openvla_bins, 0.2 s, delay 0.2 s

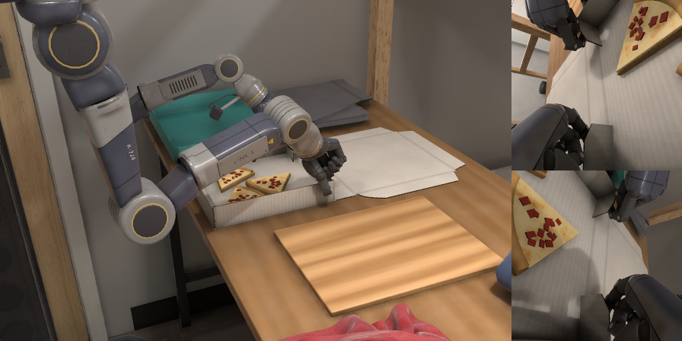R 156 36 1212, 48 82 31, 13 -42 90, 19, tips 17 23 106, 17 70 108, 6 44 75, -10 40 67, -22 39 60. L 77 -59 1406, 31 62 72, -75 -31 59, 19, tips 17 -23 106, 17 -70 108, 6 -44 75, -10 -40 67, -21 -39 60. Base. Camera 621, -5 -89 -46

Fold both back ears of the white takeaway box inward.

126 128 128 127 106 113 44 128 128 128 128 128 128 128 128 128 128 128 128 128 128 128 127 128 126 132 155 138 41 128 127 128 128 128 128 128 128 128 128 128 128 128 128 128 128 128 128
